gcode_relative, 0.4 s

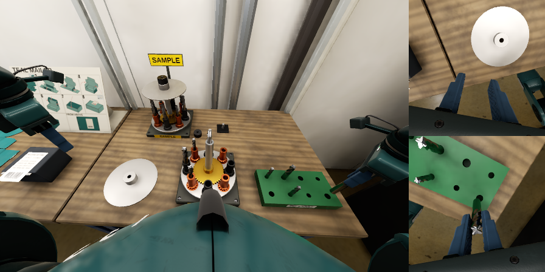R 292 -383 149, 1 0 -100, 62 -78 0, 15. L 319 371 231, 0 0 -100, -50 -87 0, 36. Base. Camera 110 3 488, 69 3 -72, 4 -100 0

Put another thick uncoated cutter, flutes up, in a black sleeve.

T1 G91 G1 X-1.0 Y73.9 Z43.8 A0.0 B0.4 C27.2 S0.0
